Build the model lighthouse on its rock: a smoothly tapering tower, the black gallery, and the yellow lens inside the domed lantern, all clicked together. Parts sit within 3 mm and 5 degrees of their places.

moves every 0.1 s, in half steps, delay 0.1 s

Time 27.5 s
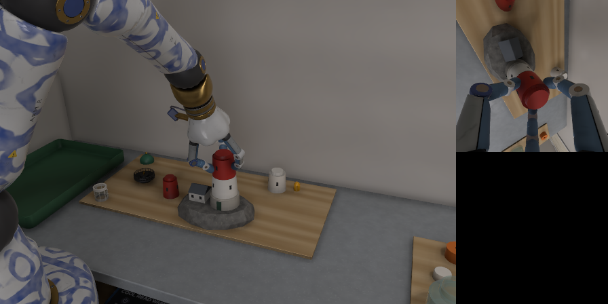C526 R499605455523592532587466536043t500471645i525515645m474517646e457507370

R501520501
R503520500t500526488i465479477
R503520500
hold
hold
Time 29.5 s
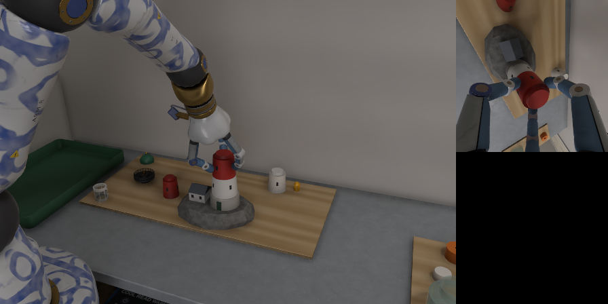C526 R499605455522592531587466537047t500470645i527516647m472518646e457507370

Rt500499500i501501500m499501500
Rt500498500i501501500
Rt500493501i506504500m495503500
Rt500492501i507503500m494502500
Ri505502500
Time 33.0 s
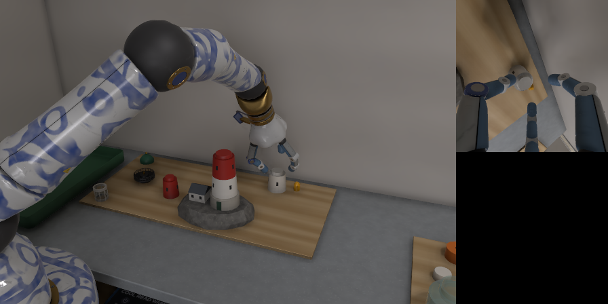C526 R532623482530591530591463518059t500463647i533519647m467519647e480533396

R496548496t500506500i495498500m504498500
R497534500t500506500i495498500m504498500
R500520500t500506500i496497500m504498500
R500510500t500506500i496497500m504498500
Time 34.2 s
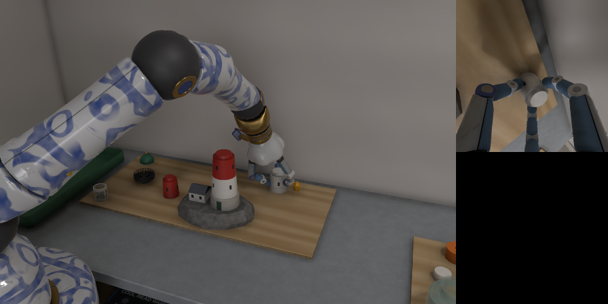C526 R531631482530591530591463518039t500475646i525514646m475515646e482536398

R499498499
R497482497
R494462497501500499500
R485442492507500493500
R475428488512500487500
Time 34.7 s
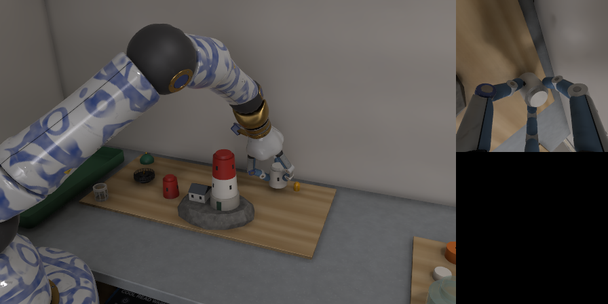C526 R530626481531590531591462518039t500475646i525514646m475514646e480534397

R467422483519500482500e439420466
R462424476520500481500e423418468
R456424468518500484500e415422469
R450422466511500491500
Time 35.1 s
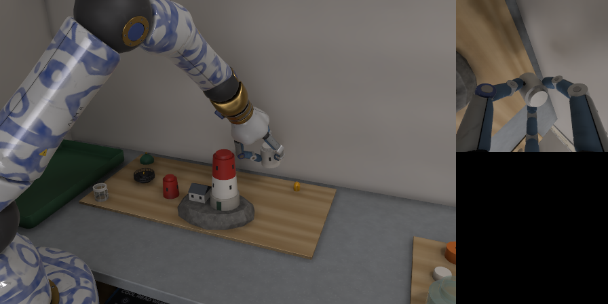C526 R522607477544579543584447511039t500475646i525514646m475514646e463513389

R448426459500500500500t500515494i481490491m519489491
R448432456490500508500t500517493i478489490m521488490
R448444456482500516500t500519492i476488488m524486488
R451454456477500522500t500519491i475487487m525486487
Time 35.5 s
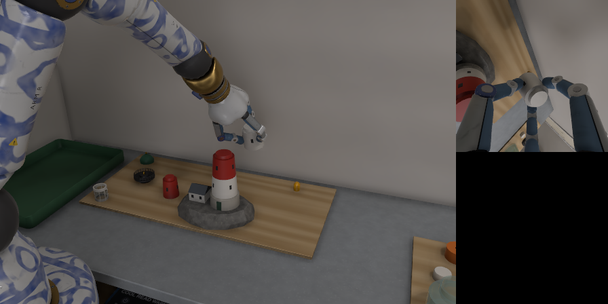C526 R513594469543581541585449512038t500475646i524514646m475514646e453506381

R451464456476498524500
R450476454479498524500t500519491
R458492460484500518500e489494482
R469506469491500510500e491496486
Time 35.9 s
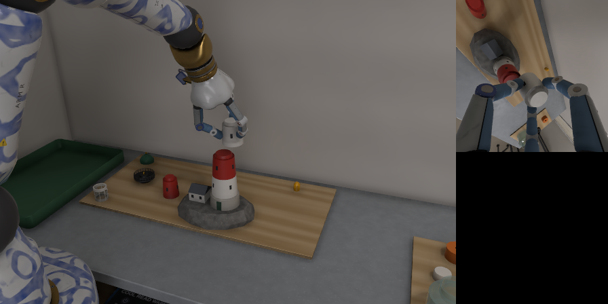C526 R501588458529592527592466519038t500476646i524514646m475514646e447502373

R484510482495500506500
R491510492t500516493i478488490m522487489
R499506499t500513495i483491493m518490492
R500502500
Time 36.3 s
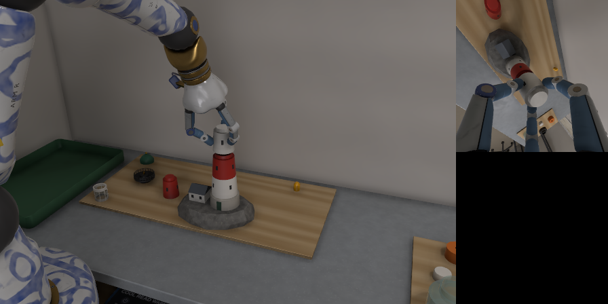C526 R499590455526593525593468519038t500475646i524514646m475514646e446502372

R500500500
hold
hold
R499504499503500497500
R496508496503500494500
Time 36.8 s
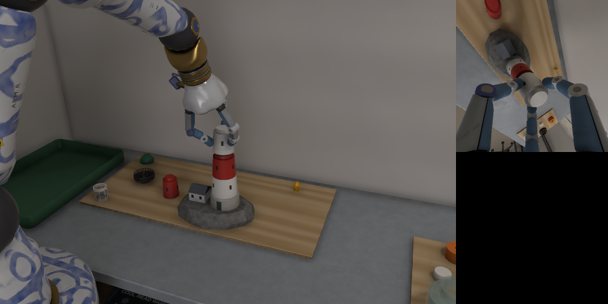C526 R499590455527593526593468519038t500475646i524514646m475514646e446502372

R496508496
R499508499
R501508501
R500508500
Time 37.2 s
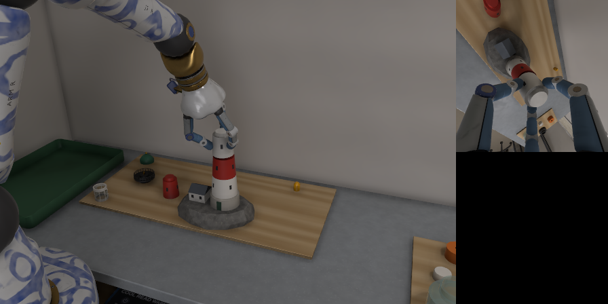C526 R498592455529592526592466519038t500475646i524514646m475514646e444501373

Rt500515493i480490491m521488490
Rt500517492i478488489m523487488
Rt500519491i476487488m525486486
Rt500513495i482491493m519489491
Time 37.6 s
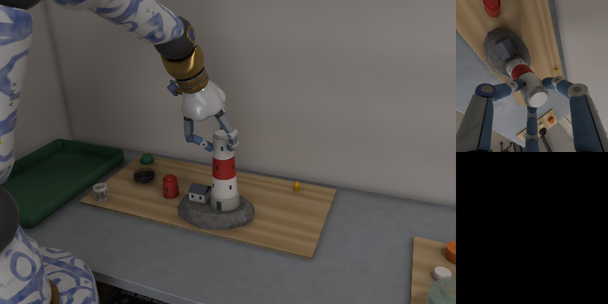C526 R498593455529592526592466519038t500476646i524514646m475514646e445502373

R500500500t500515494i479490491m521488490
Rt500519491i475487487m526485486
R500502500t500520491i474486486m526485485
hold
R500504500
R500508500t500522489i470485483m530482482
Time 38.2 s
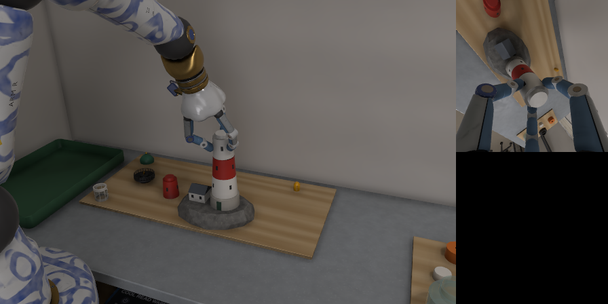C526 R498593455529592526592466519037t500476646i524514646m475515646e445502373

R500512500t500525487i467483480m533480479
R500516500t500527485i464481476m535478475
R501518501t500526486i464480476
R503520500t500525487m535477476
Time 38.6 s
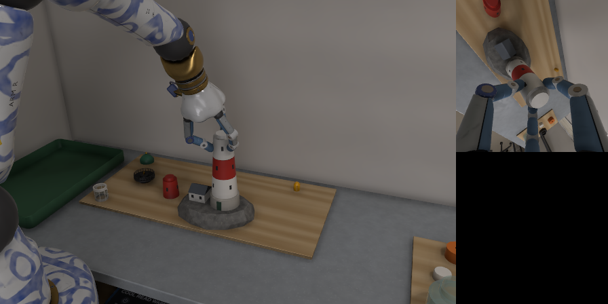C526 R498594455529592526592466519037t500478645i524515646m476516646e445502373

R503520500t500526486i465478476m534478477
R503520500
hold
hold
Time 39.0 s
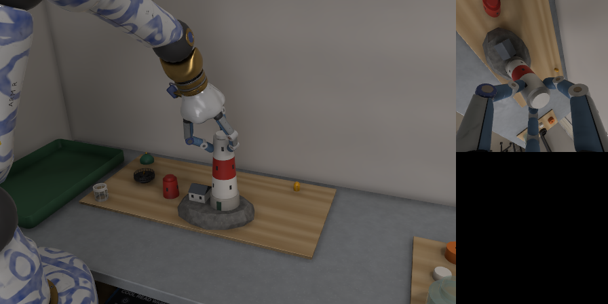C526 R498594455529592526592465519037t500479644i524515646m476517645e445502373

R503522500t500528484i461477472m537475473
R501524499i461476472
hold
R503524500
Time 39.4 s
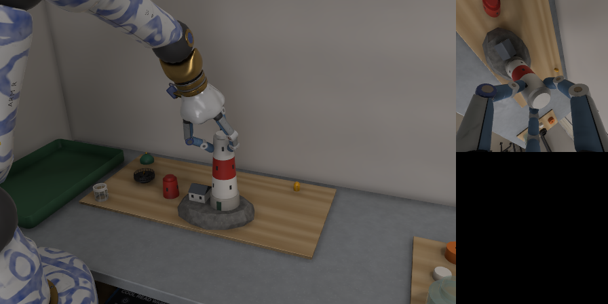C526 R498594455530592527592465519037t500479643i525516645m477518645e445502373

R503524500
hold
hold
R501512501
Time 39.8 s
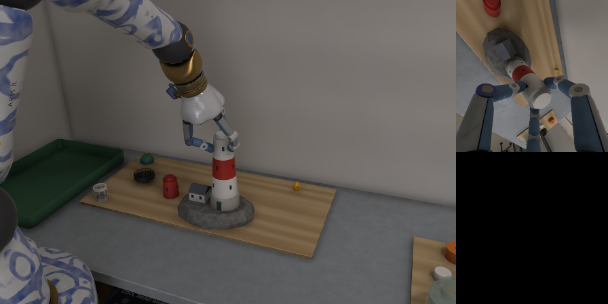C526 R498594455529592527592465519037t500480643i526516646m478519645e445502373

R501500501
R501496501
R500494503
hold
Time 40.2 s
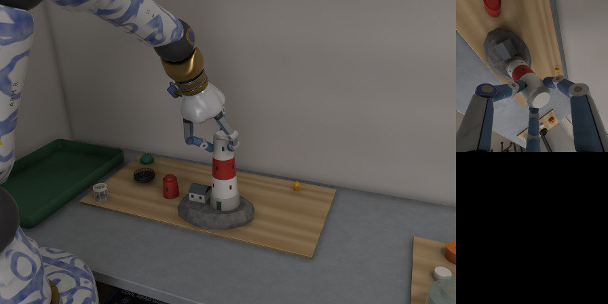C526 R498594455528592526592466519037t500479644i526514646m477518645e445502373

R499496501t500529483
hold
hold
R500500500500500500500
hold
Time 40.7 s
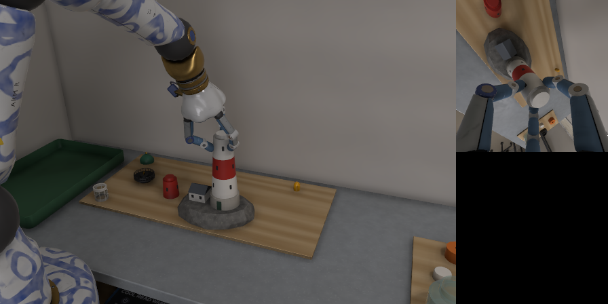C526 R498594455528593526592467519037t500479644i525514646m477517645e445502373

hold
hold
R499498499t500519491i473485486m525484487
R499496499501500499500t500503499i495497499m505497499
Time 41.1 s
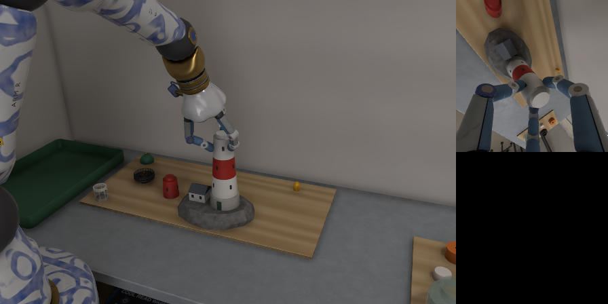C526 R498594455528593525592467520037t500479644i525514646m477517645e446502373

R497496500503500497500t500499500i501500500m499500500
Rt500499500i501500500
R500498500t500499499i501500499m499500499
Rt500498499i501501499m499500499
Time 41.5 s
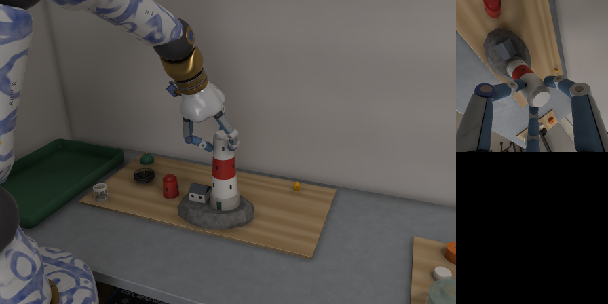C526 R498593455529592526592466519042t500476644i528515647m474519646e445502373

Rt500490501i505503500m495502500
Rt500490502i505504500m494501500
Rt500492502i503502500m495500501
Rt500496501i500501500m498499501
Rt500497501
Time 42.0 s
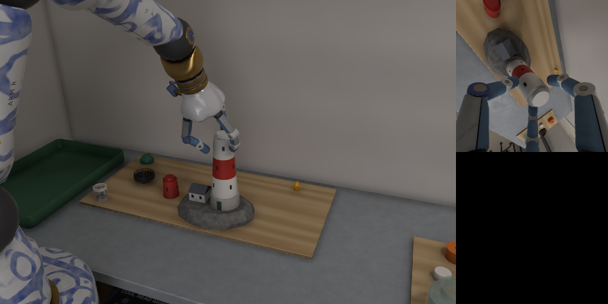C526 R498593455529592526592466519057t500464647i532519646m469519647e445502373

Rm500499500
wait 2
R499488501t500498500i502501500m498501500
R496474502500498500500
R490456502501492496500
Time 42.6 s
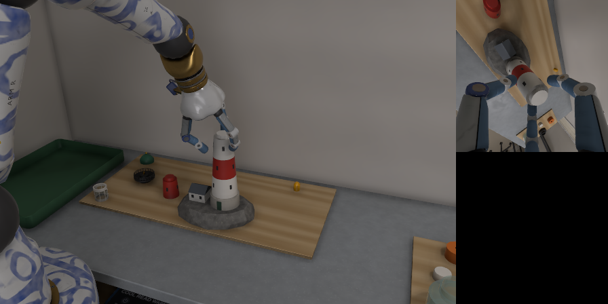C526 R498592455529592527592466519059t500463647i532519646m468519647e444501373

R479446508502484491500
R458456519505476488500
R443480530506470484500e434486502
R439510531505466483500
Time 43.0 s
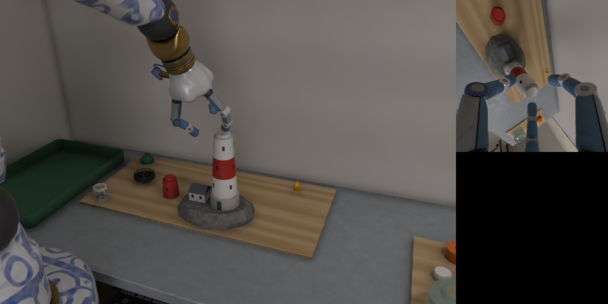C526 R491582458531589533586459530061t500462647i533520646m467519647e434498372

R445530531503466484500
R451540531501464487500
R453546531497462489500
R459550530494464492500
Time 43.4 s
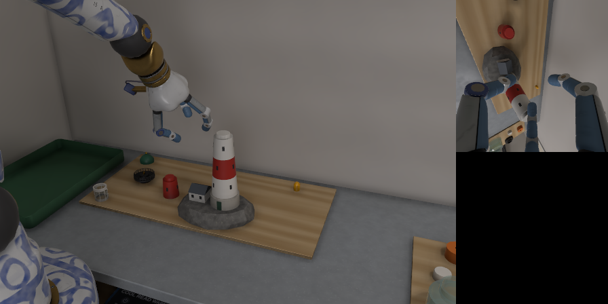C526 R480588465531585542570449550061t500462647i533520646m467519647e427497374

R462556530490464493500
R463560529486464495500
R465564530484466497500
R469568528486470498500
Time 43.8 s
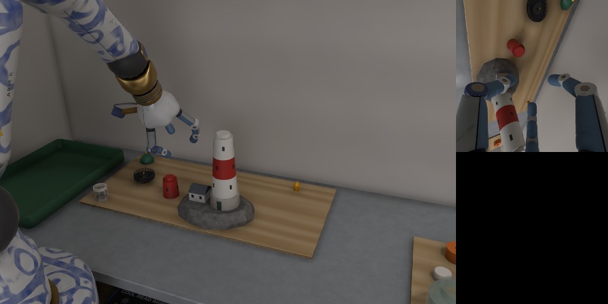C526 R472601472524587542551452571061t500462647i533520646m467519647e439500378

R472570526487474499500
R480556517492484500500e540526539
R488538511e523518529
R494522503500498500500
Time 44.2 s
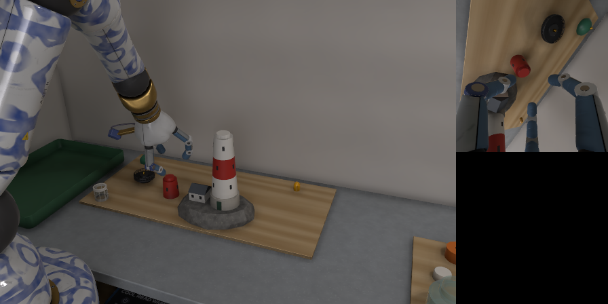C526 R466615477518591538539458582061t500462647i533520646m467519647e451507389

R499510501
R500502500
hold
hold
hold
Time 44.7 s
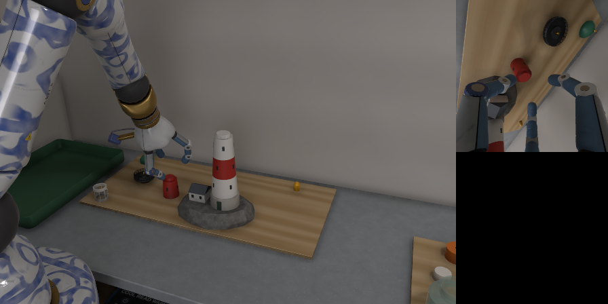C526 R466616477518591539538458582061t500462647i533520646m467519647e451507390

R499516499t500505500i496498500m504497500
R497534497
R497546497t500505500i496498500m504497500
R497550497t500505500i497498500m504498500
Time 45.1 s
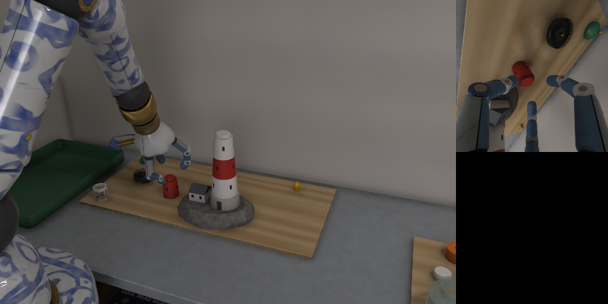C526 R466621477518591539538458582053t500466647i530518646m470517647e451508392

R497544497t500505500i497498500m504498500
R499532499t500505500i497498500m504498500
R501518499t500505500i497498500m504498500
R501510499t500505500i497498500m504498500
